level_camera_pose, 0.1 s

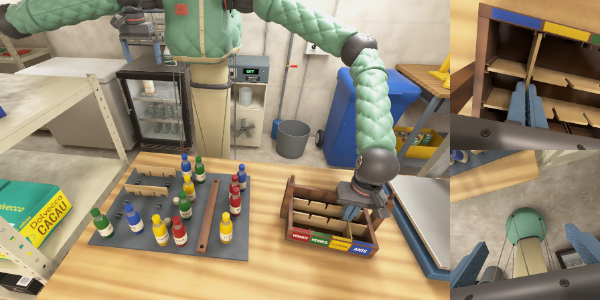R -309 244 856, 0 100 0, -98 0 18, 110. L 370 576 394, 0 100 -1, -97 0 25, 3. Base. Camera 643, 0 62 78, 100 1 0
R423561464500600500402500518110 L592644349500600499403500525003 B500500500

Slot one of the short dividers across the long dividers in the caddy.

L592644349500600499403500525030
